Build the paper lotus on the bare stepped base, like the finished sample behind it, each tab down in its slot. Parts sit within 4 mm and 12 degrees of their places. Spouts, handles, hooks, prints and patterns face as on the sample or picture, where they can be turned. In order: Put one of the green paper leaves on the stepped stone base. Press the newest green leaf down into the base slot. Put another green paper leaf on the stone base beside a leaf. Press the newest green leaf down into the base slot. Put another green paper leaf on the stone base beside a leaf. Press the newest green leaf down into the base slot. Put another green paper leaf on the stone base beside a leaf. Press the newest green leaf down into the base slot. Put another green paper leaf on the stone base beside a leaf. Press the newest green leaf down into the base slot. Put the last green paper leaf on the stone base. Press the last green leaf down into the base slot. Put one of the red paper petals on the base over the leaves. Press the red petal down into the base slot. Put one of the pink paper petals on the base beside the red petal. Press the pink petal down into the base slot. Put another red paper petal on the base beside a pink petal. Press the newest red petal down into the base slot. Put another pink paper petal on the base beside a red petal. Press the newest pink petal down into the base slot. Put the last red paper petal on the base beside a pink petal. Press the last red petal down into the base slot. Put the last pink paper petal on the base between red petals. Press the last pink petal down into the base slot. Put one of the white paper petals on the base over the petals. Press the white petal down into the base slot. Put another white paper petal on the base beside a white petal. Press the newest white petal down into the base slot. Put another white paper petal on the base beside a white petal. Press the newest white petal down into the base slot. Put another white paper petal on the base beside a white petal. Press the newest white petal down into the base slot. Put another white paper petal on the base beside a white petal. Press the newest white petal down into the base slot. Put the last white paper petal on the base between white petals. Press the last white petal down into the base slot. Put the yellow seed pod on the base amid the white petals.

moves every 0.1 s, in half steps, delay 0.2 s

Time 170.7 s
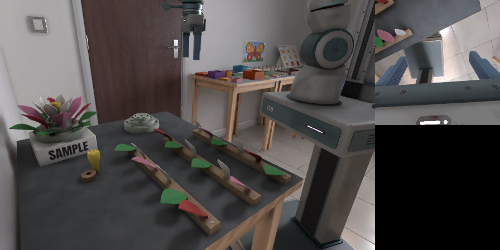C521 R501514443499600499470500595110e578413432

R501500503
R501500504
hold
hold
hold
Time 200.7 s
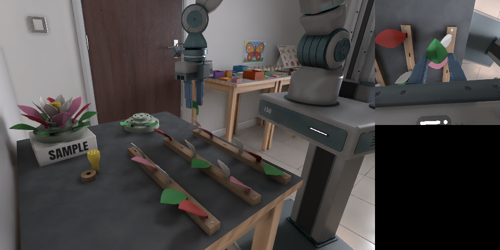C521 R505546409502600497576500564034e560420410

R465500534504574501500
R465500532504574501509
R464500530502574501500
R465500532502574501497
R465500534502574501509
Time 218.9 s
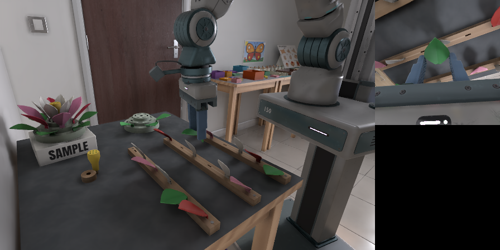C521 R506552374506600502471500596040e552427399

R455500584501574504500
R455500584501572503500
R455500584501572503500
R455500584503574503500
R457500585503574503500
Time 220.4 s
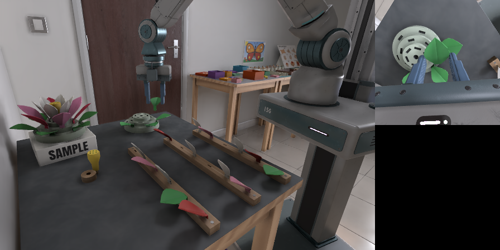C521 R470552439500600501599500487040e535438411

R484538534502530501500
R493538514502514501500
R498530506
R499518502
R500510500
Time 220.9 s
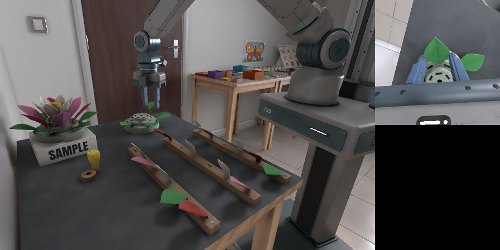C521 R465560449501600503591501458040e526448414

hold
hold
hold
R500500500497500501500
R500502500496500501500
R502506501
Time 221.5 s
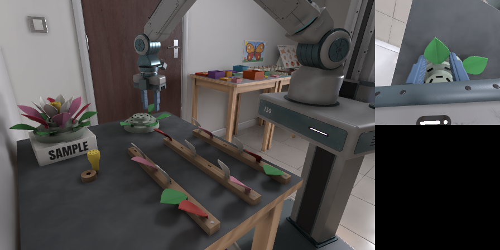C521 R465562449500600503591501458040e525449414

R500508500
R500510500
R500510500
R500508500
R500504500500500500511
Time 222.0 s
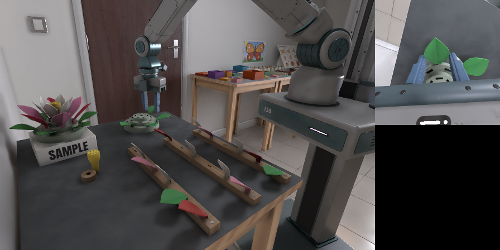C521 R465564449500600501591500458040e525450415

R500502500
hold
hold
R501500498497500501500
R498496495487500506500
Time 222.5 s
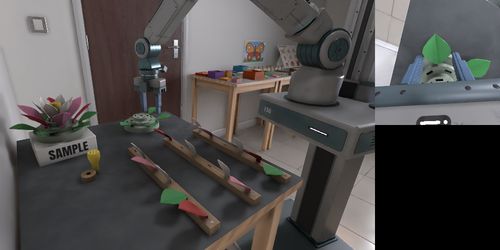C521 R465565449500600501591500458051e524451416

R495492490475500510500
R494488487467500514500
R494490487470500513500
R494492492480500508500
R498496495492500504500
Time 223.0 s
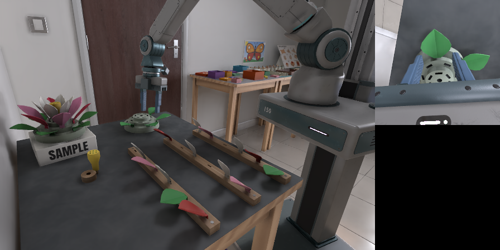C521 R464563447492598483591500458051e526447424

hold
hold
hold
hold
R502500501500500500460
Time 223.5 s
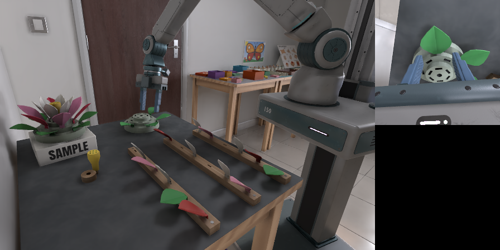C521 R464562446490597478591500458051e527446429

R502500501500500500460
R500500500500500500469
hold
hold
hold
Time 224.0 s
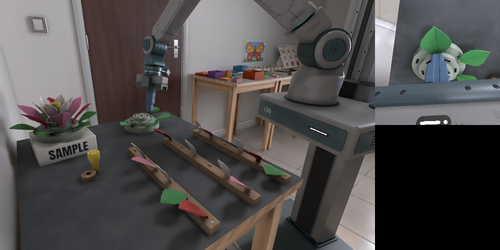C521 R464562446490597478591500458000e527446429

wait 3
R502506501500502500500
R502510501
R501514498
R497514497
R497514497
R497512497
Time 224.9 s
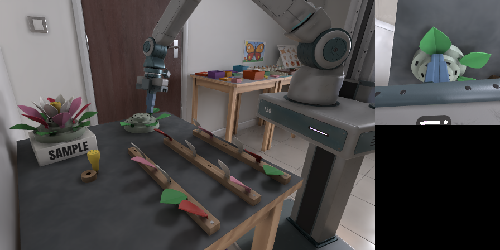C521 R464564446490597478591500458000e526447429

R499508497
R499504497
R499496497
R501484496
R503462491500494500500
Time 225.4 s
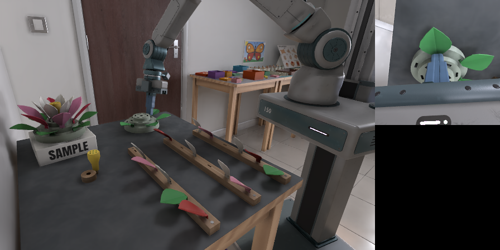C521 R464566445490597478591500458000e525448429

R507442481500486500500
R512442460503472499500
R519454435503458499540
R525474411503442499540
R532490399504432499540
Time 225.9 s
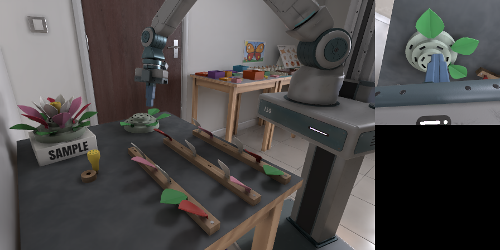C521 R466555439493597478596500471000e530442426

R534498391504428499514
R534500391504426499500
R532500391504426499500
R533500391504426501500
R532500392504426501500
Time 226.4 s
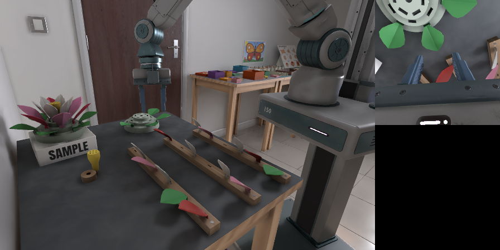C521 R474553413506598482595500532051e535437416

R531500394504428501500
R532500392503428503500
R532500392501426503500
R530500392501426504500
R527500393501428504500
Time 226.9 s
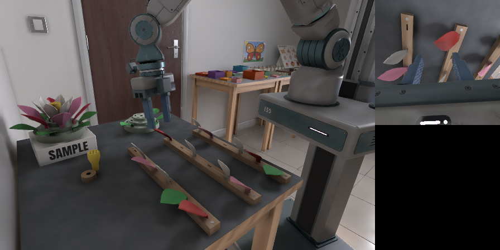C521 R483553384512599492555500584051e539437403

R528500391501428504500
R530500392501426504500
R528500391499426504500
R527500393499428504500
R527502401499434504500
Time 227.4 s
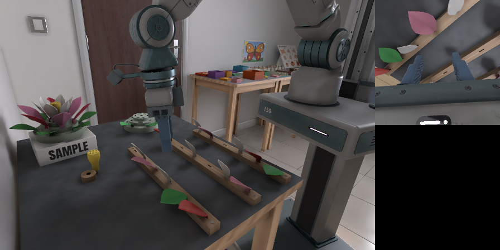C521 R491553356511599501490500600051e542439391

R523504413499442504500
R516510436499458502500
R510520459497472501500
R505524480497486501500
R502524494
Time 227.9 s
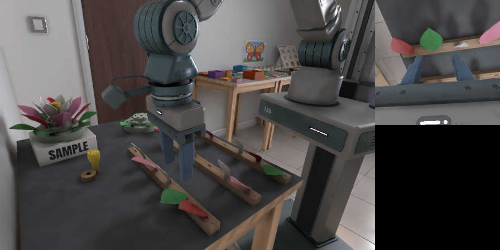C521 R497554334506600505443500582051e544444381

R501516498
R500510500
hold
hold
hold
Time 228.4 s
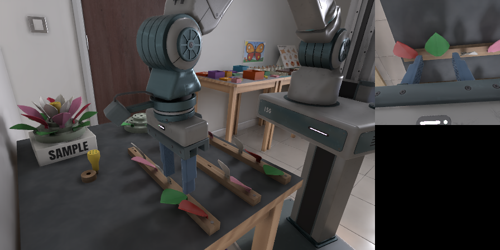C521 R497559333506600504440500580051e543447379

R501508503
R503516503
R503526503
R504528501
R502528501
R500522500
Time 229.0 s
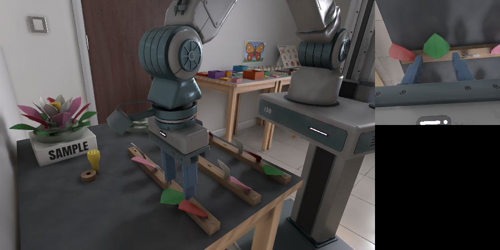C521 R497563333506600504440500580051e542448379

R499516502
R500508500
hold
hold
R499500502500500500497
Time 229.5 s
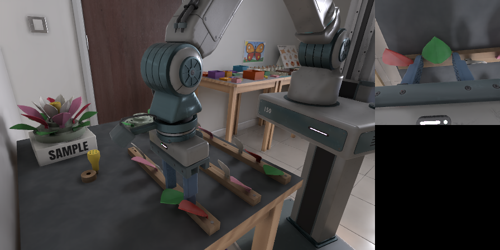C521 R498567333506600504440500580051e540451377

R499500502500500500496
hold
R500500500500500500497
hold
hold
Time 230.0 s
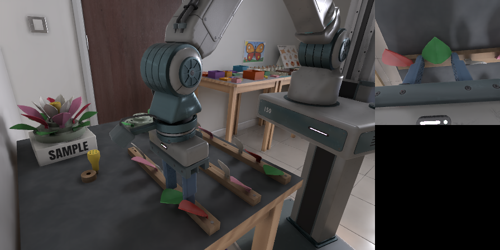C521 R498567333506600504440500580046e540451377

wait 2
R500500500500500500497
R500500500500500500496
R500500500500500500509
R500500500500500500497
R500500500500500500509
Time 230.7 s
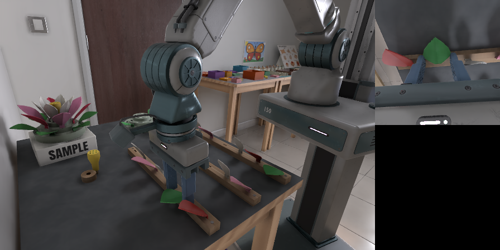C521 R498567333506600504440500580042e540451377

hold
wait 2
R500500500498500499509
hold
R500500500500500500510
R500500500500500500508
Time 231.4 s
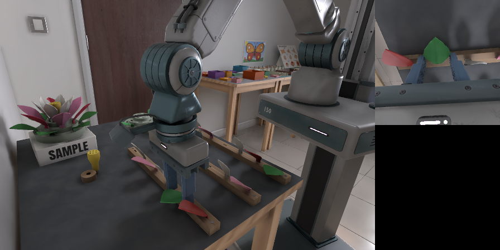C521 R497567333506600504440501580042e540451377

hold
hold
hold
hold
R500500500500500500497
R500500500500500500496
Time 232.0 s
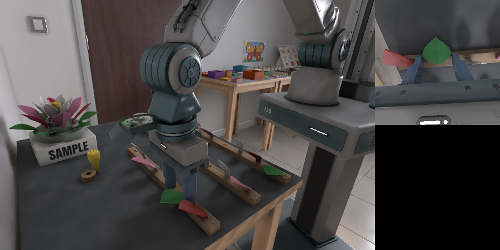C521 R497567333506600503440501580050e540451378

hold
R500498500500500500497
hold
R500500500500500500496
R500500500500500500509
R500500500500500500497
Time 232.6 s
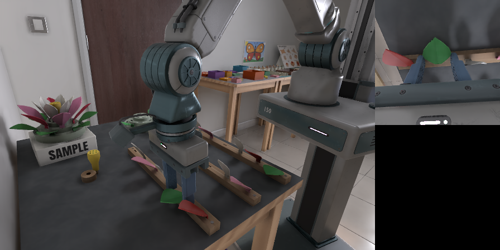C521 R497567333506600503440501580044e540451378

hold
hold
R502500501500500500496
R502500501500500500509
R502500501501500498497
R500500500501500498496
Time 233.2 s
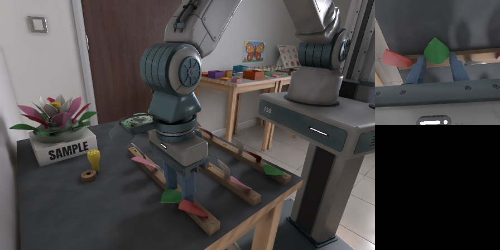C521 R497567333506600503440501580041e540451378

R498500499500500500509
R500500500500500500497
hold
hold
R499500502500500500496
R499500502500500500509
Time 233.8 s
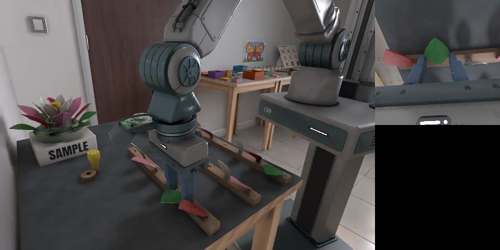C521 R498567333506600504440501580039e540451378

R499500502500500500497
R500500500500500500512
hold
hold
hold
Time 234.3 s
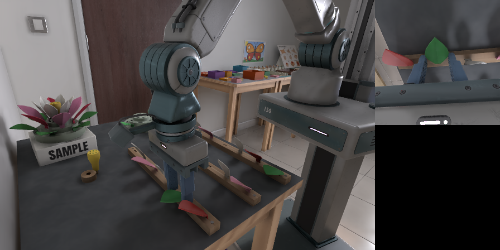C521 R497567333506600504440501580042e540451378

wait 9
R500500500500500500497
hold
R500500500500500500497
hold
hold
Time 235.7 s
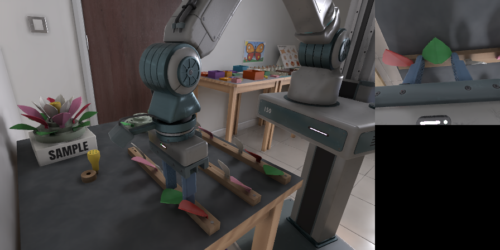C521 R498567333506600504440501580047e540451378

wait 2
R500500500500500500497
R500500500500500500496
R500500500500500500509
R500500500500498500497
hold
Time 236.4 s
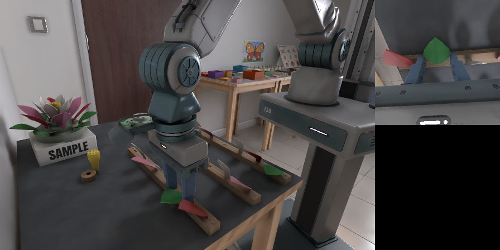C521 R497567333506600504440501580042e540451378

R499496502500500500500
R499488502500502500496
R499468502500502500509
R498450506500502500497
R493434519499506502500
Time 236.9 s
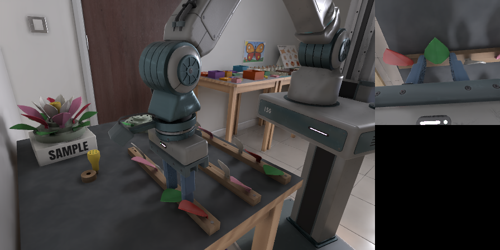C521 R497566333506600504440501580040e540450378

R485430535499514502500
R475438557499524502496
R469454576500530500509
R464474589500536500497
R459490598499538502509
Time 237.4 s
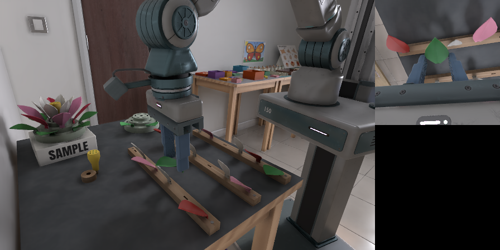C521 R495551340505600503449500586038e544440385

R458498602499540502509
R458498602499540502500
R458500602501540504500
R458500602501542504500
R458500602501542503500
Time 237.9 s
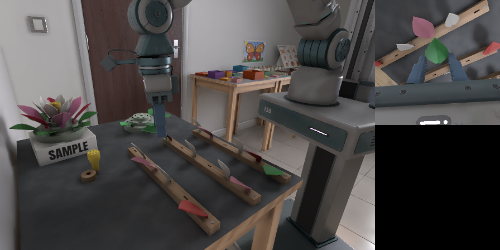C521 R484547365505600500480501598038e543435396

R458500602501540503500
R458500602501540504500
R458500602501540504500
R458500602501540503500
R458502602501540503500
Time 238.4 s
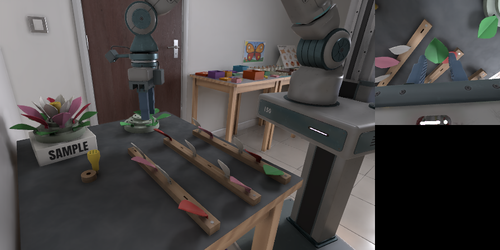C521 R473547391502600499517501598038e540435406

R458500602501540503500
R459500604501540503500
R458502602501540503500
R458504600501540503500
R459512598503540503500
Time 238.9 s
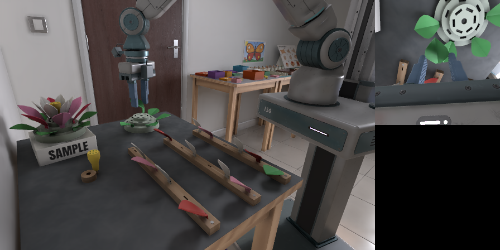C521 R462547418499600500551501586038e533439415

R463522593503538503500
R468536578501530503500
R477544560501522503500
R485546537501516503500
R491540520
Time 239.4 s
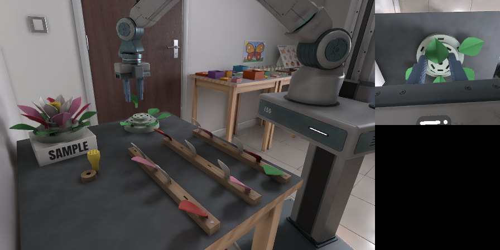C521 R451552442498600501577501564038e525448423

R497530508500504500500
R499520502
R500510500500500500500
hold
R500500500
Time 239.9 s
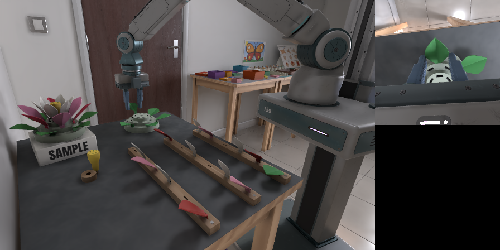C521 R449561448497600502582501557038e521455426

hold
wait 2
R503500499494500498500
R503500497491500495500
hold
hold
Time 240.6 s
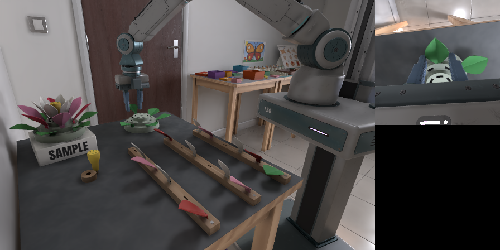C521 R449562447498600500582502558038e521455427

R501504498
R500508500
R500510500
R500510500
hold
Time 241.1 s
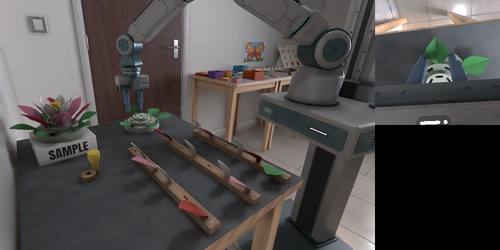C521 R449563447500600498582502558038e520456428

R500506500500500500513
hold
hold
R500498500
R503498499498500499500
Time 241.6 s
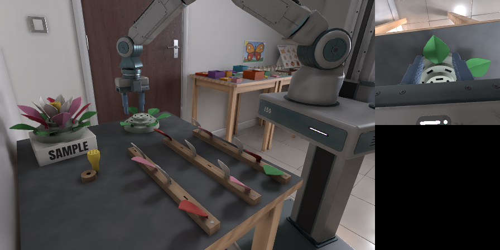C521 R449564447499600498582502558051e519457428

R504496495490500492500
R507494492480500484500
R508492490475500481500
R508492488475500481500
R505494491485500488500
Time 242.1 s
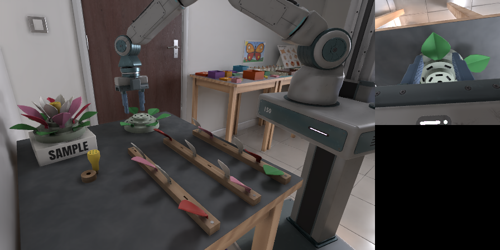C521 R450563446506599489582501558051e519459431

hold
hold
hold
R502500501501500498460
R502500501501500498460
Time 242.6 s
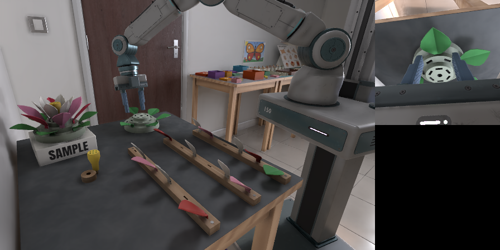C521 R451562444513597480582500558051e517463436

R500500500500500500460
hold
hold
hold
R500498500500500500464
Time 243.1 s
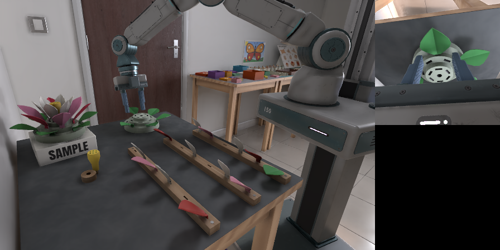C521 R451562445514597480582500558050e517463436

hold
R500500500
hold
hold
R500504500
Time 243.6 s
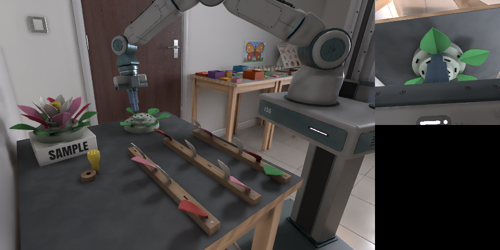C521 R451562445514597480582500558000e517463436

R500510500499500497500
R503514499
R503514497
R504512495
R504512495
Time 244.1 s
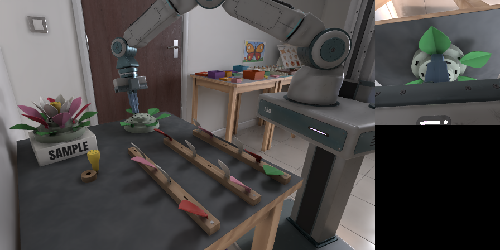C521 R451564445515597480582499558000e516465436

R501504496
R501492498
R503470497502498501500
R512450491502496501500
R524438479501488503500
